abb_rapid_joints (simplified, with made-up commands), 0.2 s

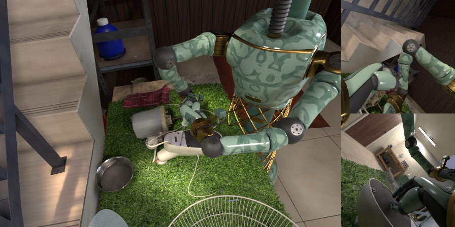R joints 104 17 -13 133 -71 83 -36, 286 -112 101, 36 36 -86, 37 79 48, 8, tips 13 29 103, 18 50 105, 4 50 105. L joints 67 -5 116 49 -39 -80 -3, 299 -137 291, -95 -28 -12, -28 96 -8, 0, tips 30 -58 87, 17 -34 57, 4 -35 56. Torso joints 472. Camera 730 143 740, -52 -48 -71, -60 79 -10
T_ROB_R: MoveAbsJ [103.7,17.2,-12.9,133.0,-70.8,83.4,-36.5], v10, fine, tool0;
T_ROB_R: g_MoveTo 8.0;
T_ROB_R: Set_thumb [13.0,29.2,103.0];
T_ROB_R: Set_index [17.7,49.5,105.1];
T_ROB_R: Set_middle [3.6,49.9,105.2];
T_ROB_L: MoveAbsJ [66.6,-4.6,116.1,49.3,-39.3,-79.6,-3.3], v10, fine, tool0;
T_ROB_L: g_MoveTo 0.0;
T_ROB_L: Set_thumb [29.9,-57.8,87.2];
T_ROB_L: Set_index [17.4,-34.2,56.6];
T_ROB_L: Set_middle [4.5,-34.5,55.9];
Set_torso [472.2];

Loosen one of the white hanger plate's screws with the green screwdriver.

T_ROB_R: MoveAbsJ [102.6,17.3,-12.6,131.3,-70.6,83.1,-36.0], v40, fine, tool0;
T_ROB_R: g_MoveTo 28.2;
T_ROB_R: Set_thumb [8.2,9.0,105.2];
T_ROB_R: Set_index [17.7,48.7,105.0];
T_ROB_R: Set_middle [3.6,50.1,105.3];
T_ROB_L: MoveAbsJ [66.7,-4.9,116.2,48.8,-39.3,-79.8,-3.4], v10, fine, tool0;
T_ROB_L: Set_thumb [28.1,-61.2,84.9];
T_ROB_L: Set_index [18.1,-35.6,52.2];
T_ROB_L: Set_middle [4.5,-37.8,53.8];
